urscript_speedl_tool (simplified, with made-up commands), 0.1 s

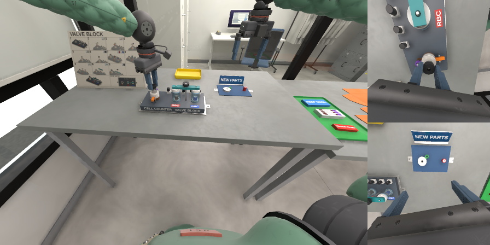R 279 164 596, 0 100 0, 99 0 17, 110. L -140 264 520, 0 100 0, -46 0 -89, 28. Camera 1228, 0 69 72, 100 0 0

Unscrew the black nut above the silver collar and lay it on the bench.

right: speedl(in_tool([0.000, 0.001, 0.000, 0.00, 0.00, 0.00]), a=5)
right: rq_move(0)
left: speedl(in_tool([0.008, -0.002, -0.007, -0.02, 0.00, -1.08]), a=5)
left: rq_move(208)
